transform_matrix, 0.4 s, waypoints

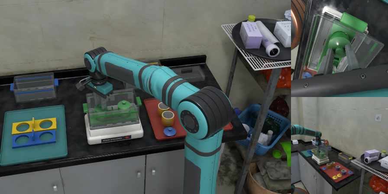R 434 441 891, 0 0 -100, 51 86 0, 27. Base. Camera -653 77 1893, 75 12 -65, 18 -98 2
matrix: -0.863 0.506 -0.001 0.434 0.506 0.863 0.005 0.441 0.003 0.004 -1.000 0.891; gripper: 0.027
base: 0.000 0.000 0.000

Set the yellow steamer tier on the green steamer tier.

matrix: -0.805 0.594 -0.001 0.486 0.594 0.805 0.004 0.419 0.003 0.003 -1.000 0.945; gripper: 0.063
base: 0.000 0.000 -0.001
